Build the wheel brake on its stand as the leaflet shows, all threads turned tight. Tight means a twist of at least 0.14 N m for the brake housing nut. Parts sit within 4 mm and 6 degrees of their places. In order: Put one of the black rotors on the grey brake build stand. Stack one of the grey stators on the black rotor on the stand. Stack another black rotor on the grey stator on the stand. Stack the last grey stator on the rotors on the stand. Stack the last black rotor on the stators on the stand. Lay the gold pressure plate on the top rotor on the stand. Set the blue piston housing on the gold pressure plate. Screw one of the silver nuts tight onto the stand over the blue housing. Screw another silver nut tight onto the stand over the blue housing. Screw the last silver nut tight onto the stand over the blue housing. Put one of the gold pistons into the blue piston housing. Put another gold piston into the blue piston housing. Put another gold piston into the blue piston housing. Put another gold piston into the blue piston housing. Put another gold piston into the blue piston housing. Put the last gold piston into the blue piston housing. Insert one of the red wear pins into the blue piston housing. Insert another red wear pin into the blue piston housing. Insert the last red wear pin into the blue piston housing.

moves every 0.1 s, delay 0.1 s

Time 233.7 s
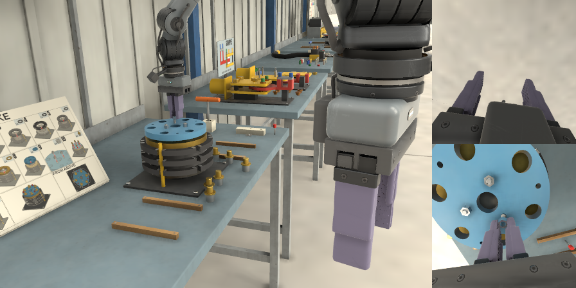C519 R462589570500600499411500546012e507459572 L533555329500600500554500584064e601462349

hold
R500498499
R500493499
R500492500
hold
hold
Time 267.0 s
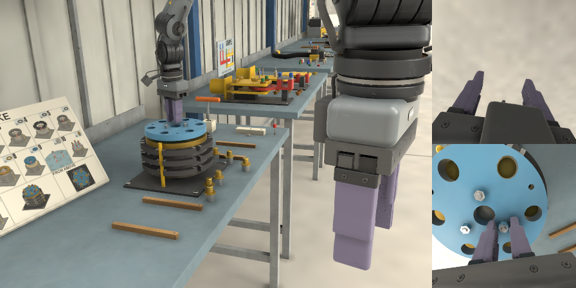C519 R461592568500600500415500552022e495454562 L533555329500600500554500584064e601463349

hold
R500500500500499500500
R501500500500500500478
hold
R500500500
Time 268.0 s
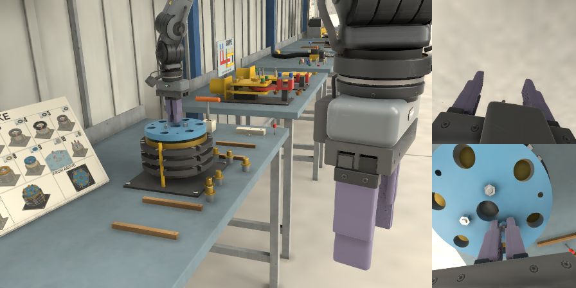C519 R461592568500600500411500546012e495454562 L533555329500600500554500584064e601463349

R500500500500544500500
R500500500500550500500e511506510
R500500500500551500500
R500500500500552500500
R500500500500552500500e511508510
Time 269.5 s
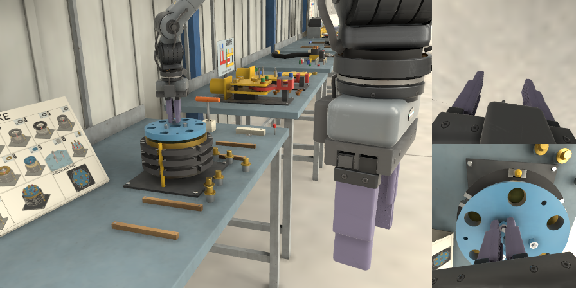C519 R460592568500600500598500480012e511468575 L533555329500600500554500584064e601463349

R500501500500552500500
R500501500500552500500e513518507
R500501500500552500500
R500501500500552501500
R500501500500552501500
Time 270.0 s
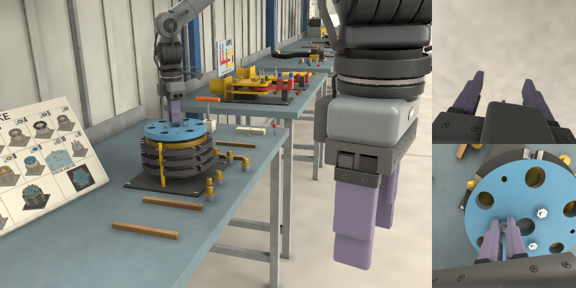C519 R460592568500600500536500407012e518477578 L533555329500600500554500584064e601463349

R500501500500552500500e510519502
R500501500500552500500
R500501500500547500500
R500501500500529501500
hold
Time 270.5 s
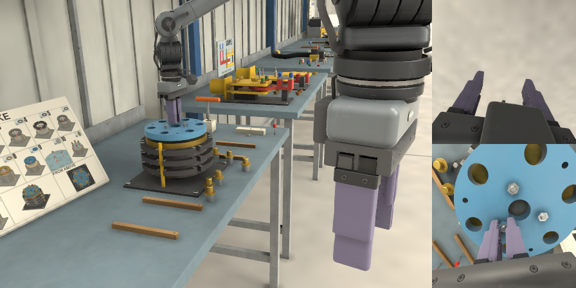C519 R460592568500600500450500414013e523486579 L533555329500600500554500584064e600462349

R500501500500503500500
hold
hold
R500501500500501500510
hold
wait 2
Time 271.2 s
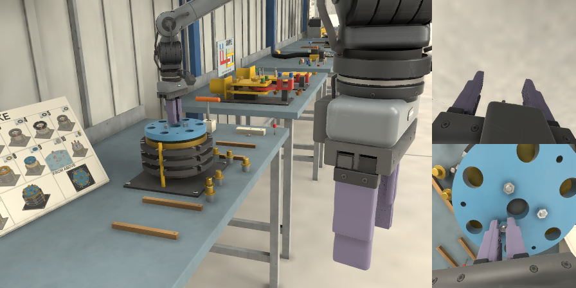C519 R460592568500600500446500416013e524487579 L533555329500600500554500584064e600462349

hold
hold
R500497499500499500519
R500489496500498500500
R499483491500496500500
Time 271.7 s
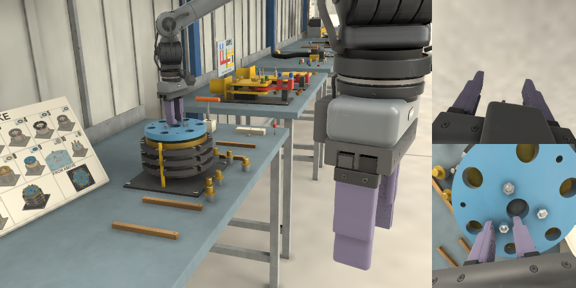C519 R461592568500600500446500416037e524487579 L533555329500600500554500584064e600462349

R499486479500490500500
R498491468500485500500
R498495463500483500500
R498496463500483500500e485500495
R499497462500483500500e484502494
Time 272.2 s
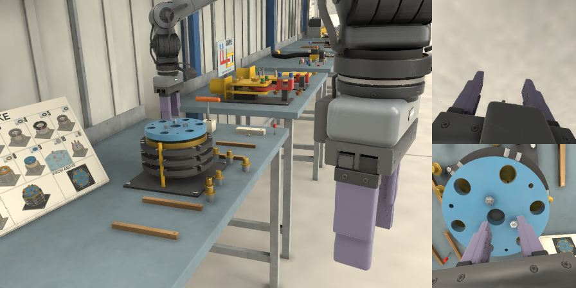C519 R459585555500600500464500407042e520483578 L533555329500600500554500584064e600462349

R498498461500483500500e480501492
R498498461499483500500e479500491
R498497462499483500500e477500489
R498498464500483500500e476499488
R498498466500484500500e478501488
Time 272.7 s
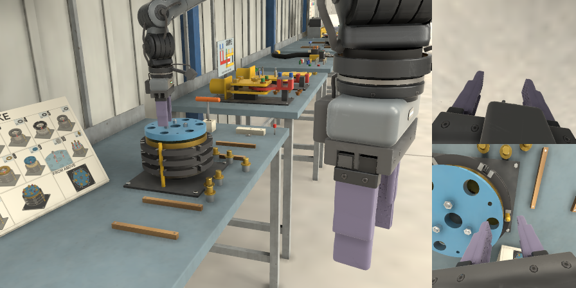C519 R458584533500600500497500400042e510483575 L533555329500600500554500584064e600462349

R499498473500488499500
R500499482500492499500
R500500492500496500500
hold
hold
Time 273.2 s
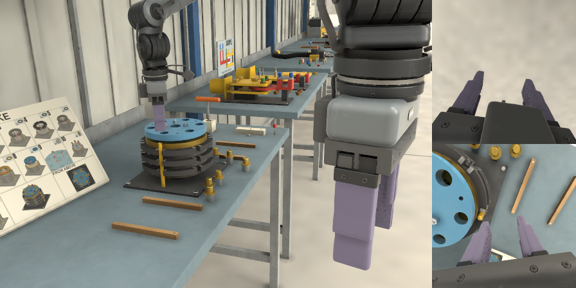C519 R457583521500600500517500401042e501483570 L533555329500600500554500584064e600462349

hold
B499500500
B495498500
B487496500
B478493500
B469490500
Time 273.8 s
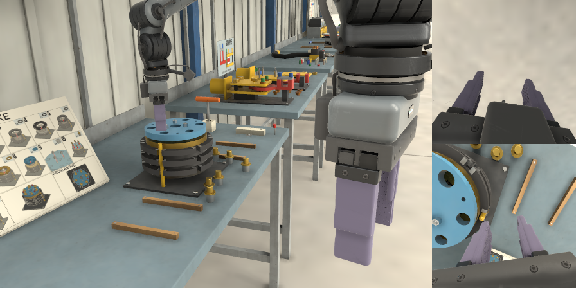C519 R458583524500600500517500401042e503483575 L534555332500600500554500584064e602462354

B461487500
B455485500
B449483500
B444482500
B441481500
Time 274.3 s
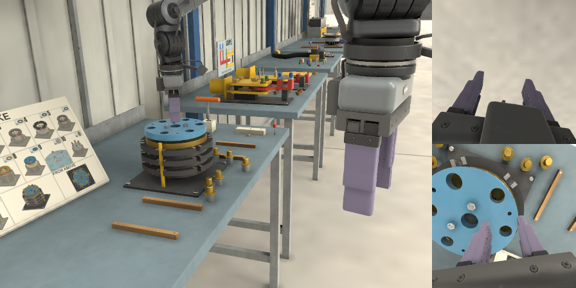C519 R465583546500600500517500401042e510483595 L541555354500600500554500584064e609462373

B438480500
B436479500
B436479500
B437480500
B440481500
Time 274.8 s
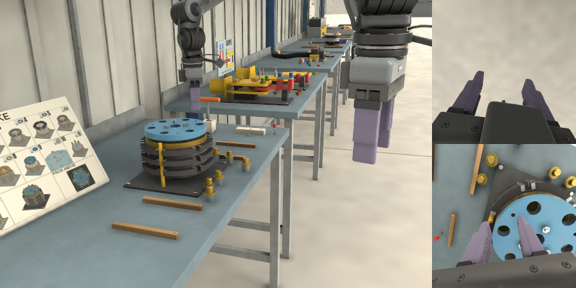C519 R479583584500600500517500401042e524483636 L555555392500600500554500584064e624462415

B443481500
B447482500
B453485500
B460487500
B467489500
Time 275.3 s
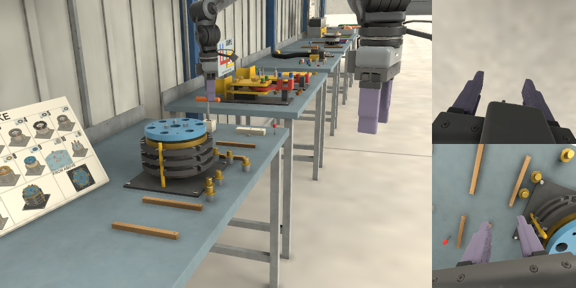C519 R489583612500600500517500401042e533483660 L565555419500600500554500584064e633462439

B474492500
B483495500
B492497500
hold
hold
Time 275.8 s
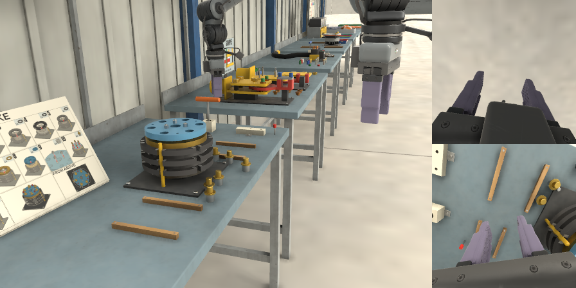C519 R493583624500600500517500401042e537483673 L569555432500600500554500584064e637462451

hold
hold
hold
R500501499500499500500
R500506495500496500500
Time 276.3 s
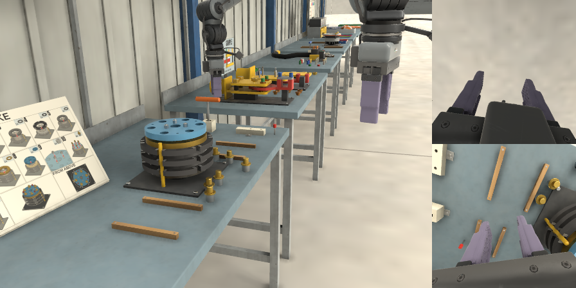C519 R493583623500600500517500401042e537483672 L569555431500600500554500584064e637462451

R500512490500491500500
R500519483500487500500
R499523479500484500500
R499525478500482500500
R499525479500481500500e469492472
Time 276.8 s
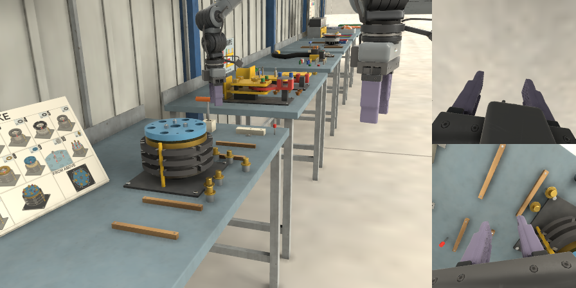C519 R493591616500600500536500407042e529482667 L569555431500600500554500584064e637462451

R499525478500481500500e469492469
R500525477499482500500e472499468
R500525477499482500500e476503468
R500526478500482500500e479507468
R499525478500482501500e482511468
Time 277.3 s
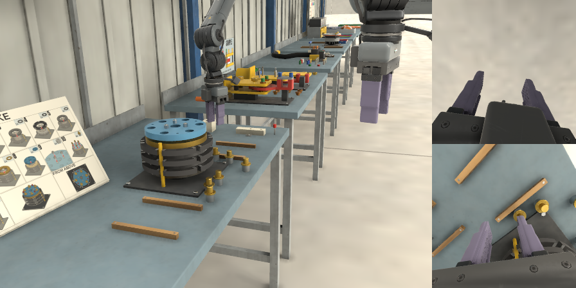C519 R492606604500600500566500425042e512481650 L569555431500600500554500584064e637462451

R500523479500483501500e486512472
R500518483500486500500e491511479
R500513488500490500500
R499507494
R499502499500499500500
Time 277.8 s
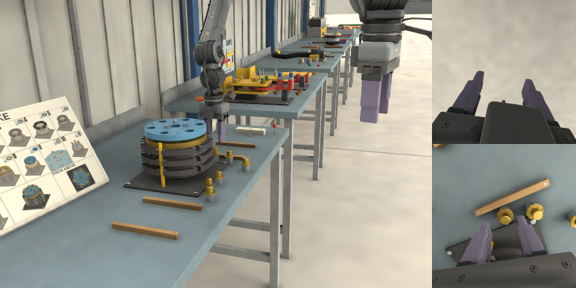C519 R491617594500600500585500447042e504487636 L569555431500600500554500584064e637462451

hold
hold
R500507500499500500487
R499515499
R500516499500500500500
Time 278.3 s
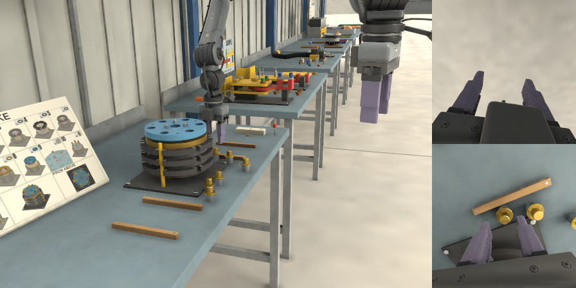C519 R491619594500600500585500448042e504488635 L569555431500600500554500584064e637462451

R500513499
R500511501
R500510500
R500506500
hold
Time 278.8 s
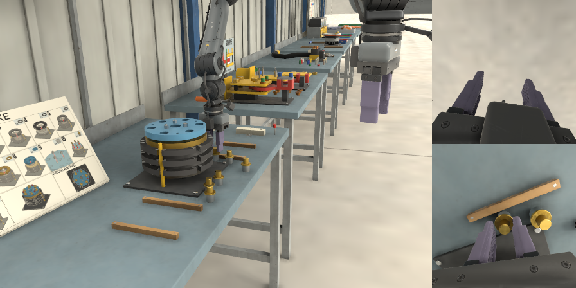C519 R491626594500600500585500448029e503492630 L569555431500600500554500584064e637462451

hold
R500500500500500500484
hold
hold
hold
hold
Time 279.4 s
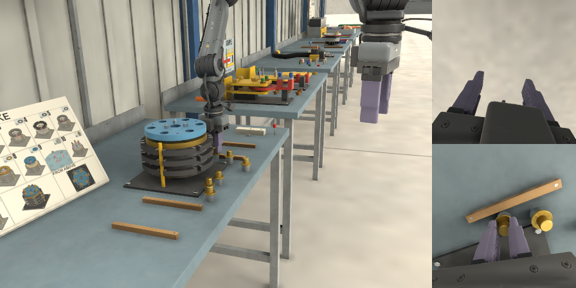C519 R491627593500600500585500448017e502492630 L569555431500600500554500584064e637462451

hold
hold
R500500500500500500496
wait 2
R499488500500499500500
R498475498500497500500
R494465496500491500500
R491460494500486500500
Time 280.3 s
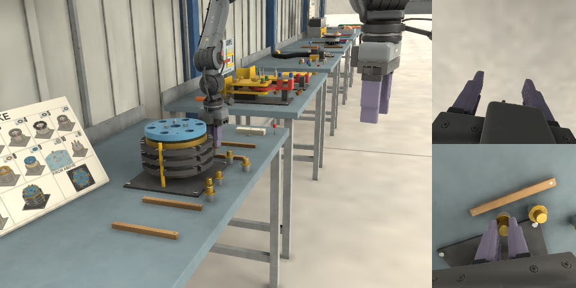C519 R490619593500600500587500452017e503489633 L569555431500600500554500584064e637462451

R489457492500483500500
R489455492500482500500
R489454491501482500500
R489454491501482499500
R487455490500482499500
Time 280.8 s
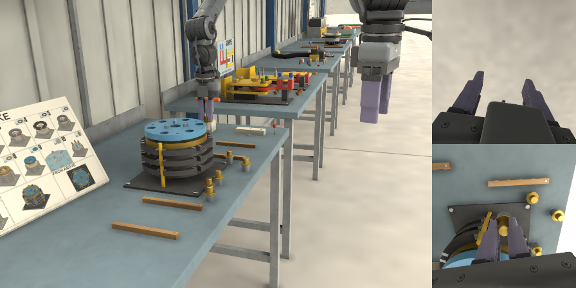C519 R484594589500600500599500483017e507482643 L569555431500600500554500584064e637462451

R485461489500482500500
R478480483500483500500
R471498477500484500500
R474504479500487500500
R482504486500491500500
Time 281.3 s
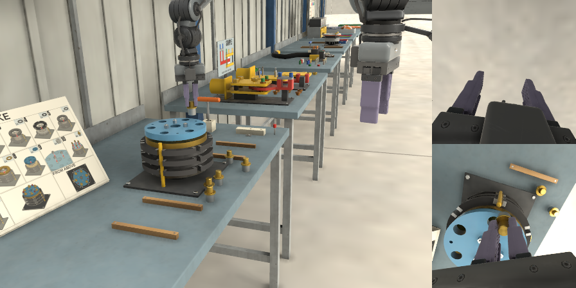C519 R472582580500600499599500516017e505480639 L569555431500600500554500584064e637462451

R490503494
R497501498500499501500
hold
hold
R500503499
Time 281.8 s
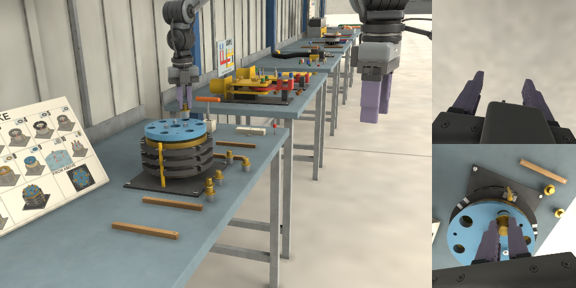C519 R468583577500600500598500522017e503481634 L569555431500600500554500584064e637462451

R500506499e497499495
R500506499
R500505499
R500508500
R500510500
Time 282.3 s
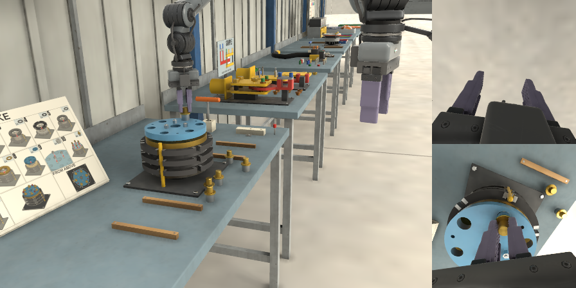C519 R468587577500600500598500522017e502481632 L569555431500600500554500584064e637462451

R500511500
R500511500
R500506500
hold
hold
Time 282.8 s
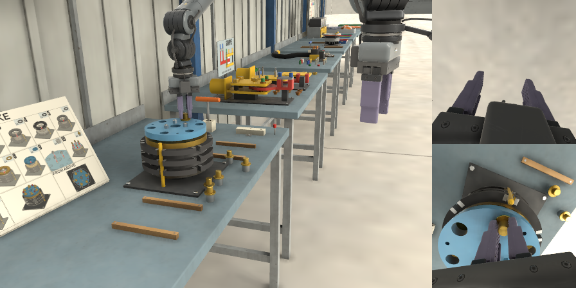C519 R468591577500600500598500522017e501482631 L569555431500600500554500584064e637462451

R500501500500500500512
hold
hold
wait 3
R501493500500500500513
R503483501500499500500
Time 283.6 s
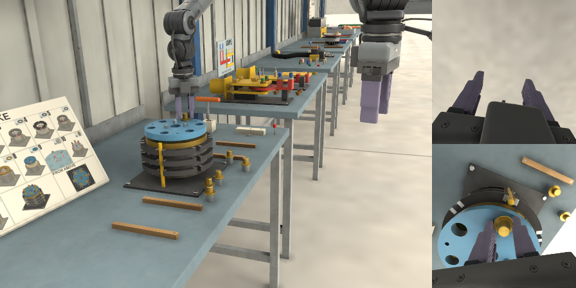C519 R468591577500600500598500522036e501482631 L569555431500600500554500584064e637462451

R511479504500496500500
R524484507500491500500
R534495510501487500500
R540505512501484499500
R537517512500482499500
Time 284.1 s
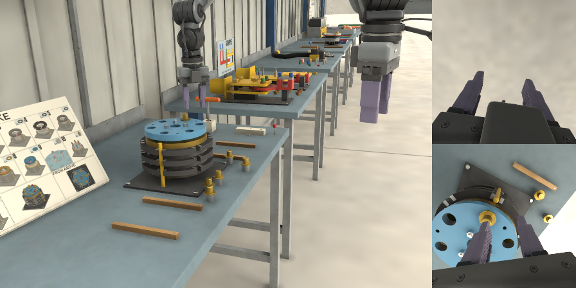C519 R478584580499600500594501534042e505480639 L569555431500600500554500584064e637462451

R530530510500482500500
R525539508500483500500
R522543506499483500500
R520544506499483500500
R518542506500484500500e493511483
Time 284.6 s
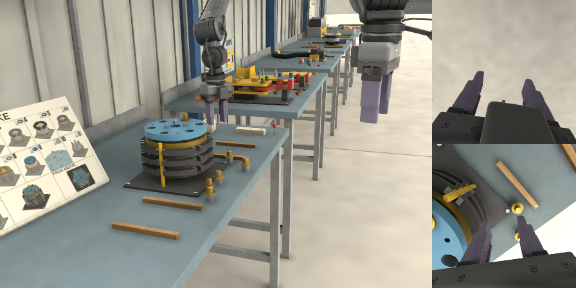C519 R496603584500600500575500566042e505485638 L569555431500600500554500584064e637462451

R515535505500487500500e494510483
R510524503500491500500
R507514503500494500500
R503506501
hold
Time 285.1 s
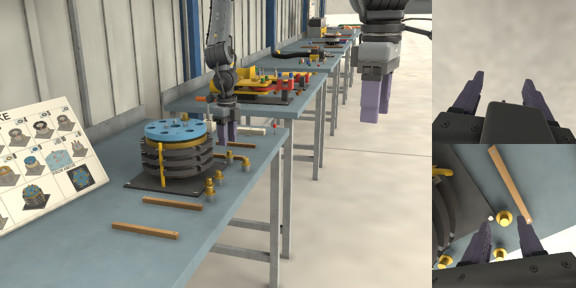C519 R502617586500600500561500579042e503489632 L569555431500600500554500584064e637462451

hold
hold
R502507498500500500487
R504514496
R503515496
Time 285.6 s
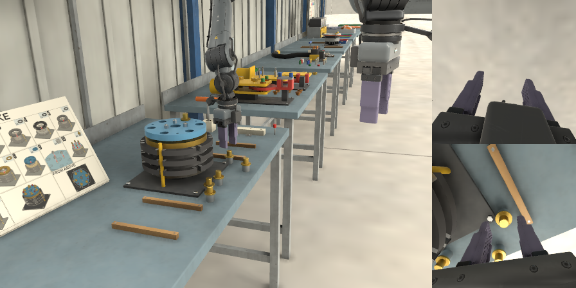C519 R503620586500600500561500579042e503489631 L569555431500600500554500584064e637462451

R501513499
R500512500
R500511500
R500506500
hold
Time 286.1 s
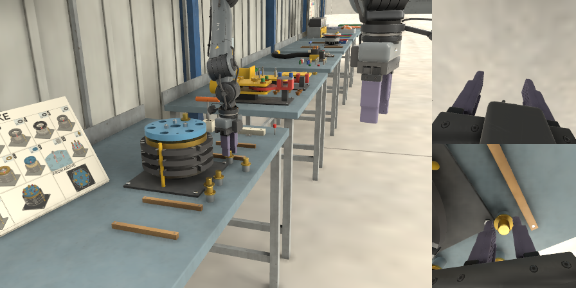C519 R504627585500600500561500579029e502494626 L569555431500600500554500584064e637462451

hold
R500500500500500500484
hold
hold
hold
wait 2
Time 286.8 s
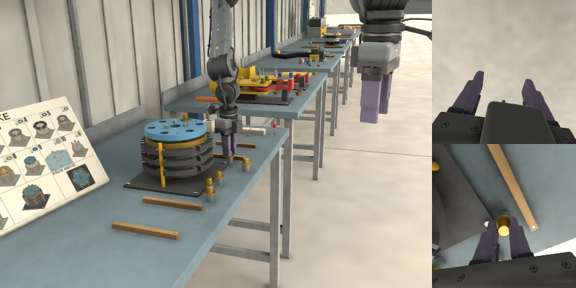C519 R504627585500600500561500579017e502494626 L569555431500600500554500584064e637462451

hold
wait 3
R498487498
R496472496
R490461491
R486454486
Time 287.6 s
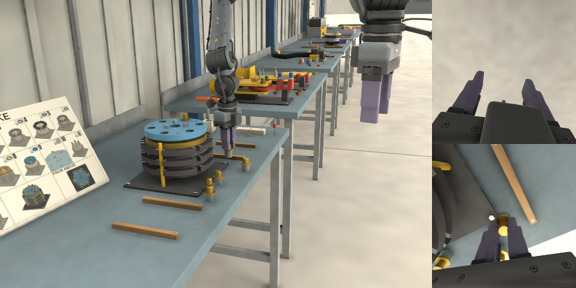C519 R502619584500600500561500579017e502491629 L569555431500600500554500584064e637462451

R484451483
R484451484
R484451484
R483453482
R480462478
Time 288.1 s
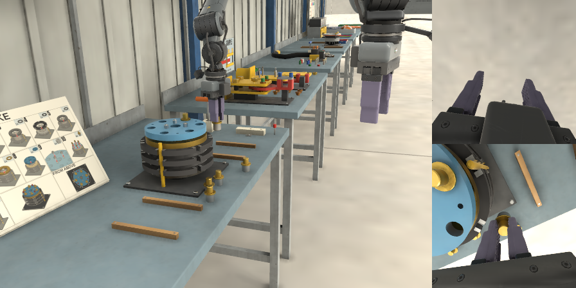C519 R492589574500600500561500579017e504482637 L569555431500600500554500584064e637462451

R476474474e491494479
R476489474e489496472
R479501478
R488504488
hold
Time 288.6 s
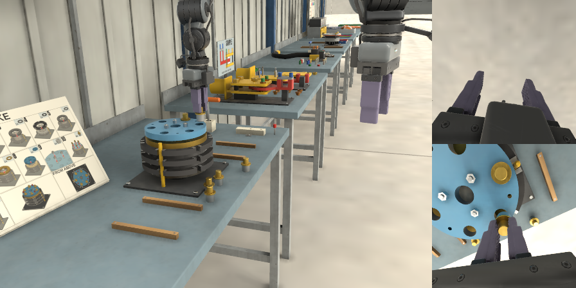C519 R481583563500600500561500579017e499480625 L569555431500600500554500584064e637462451

hold
R500500500
hold
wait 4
R500504499
R500507499
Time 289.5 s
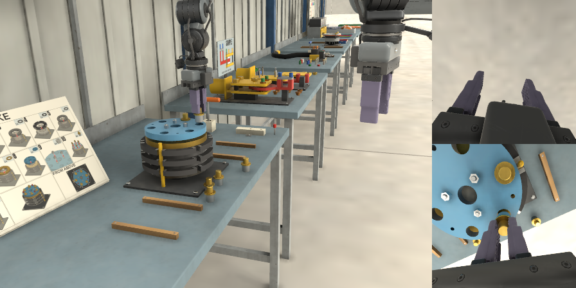C519 R481583563500600500561500579017e499480625 L569555431500600500554500584064e637462451

R500507500
R500506501
R500507500
R500510499
R500511499
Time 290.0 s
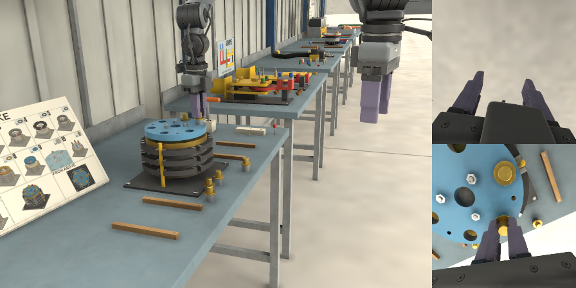C519 R481587563500600500561500579017e499481624 L569555431500600500554500584064e637462451

R500511500
R500506500
hold
R500501500
hold
R500500500
hold
hold
hold
R500500500500500500512
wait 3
